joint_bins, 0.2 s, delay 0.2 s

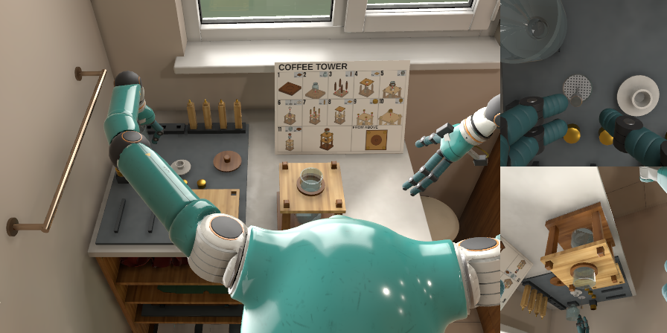R joints 61 86 -21 131 -61 76 79, 328 -171 1133, 14 53 -84, -97 24 0, 126, tips 0 -75 146, 12 74 147, -12 74 147. L joints 81 69 -84 40 -73 76 -98, 555 567 937, 10 0 -99, 10 -99 1, 25, tips 0 22 146, 12 -21 147, -12 -21 146. Torso joints 485. Base. Camera -471 96 1971, 67 10 -74, 11 -99 -4

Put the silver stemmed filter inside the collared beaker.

128 128 128 128 128 128 128 255 128 128 128 128 128 128 128 128 128 128 127 128 127 128 128 128 51 128 128 128 128 128 128 128 128 128 128 128 128 128
